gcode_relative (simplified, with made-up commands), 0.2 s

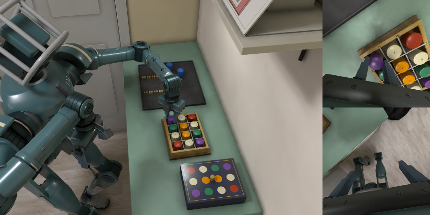R 319 -150 1093, 0 0 -100, 0 -100 0, 110. L 471 245 883, 0 0 -100, 95 -31 0, 33. Base. Camera 712 -618 1865, -22 66 -71, 95 30 -1

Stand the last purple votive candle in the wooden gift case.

T2 G91 G1 X0.1 Y-0.1 Z-5.2 A0.0 B0.0 C0.0 S26.8
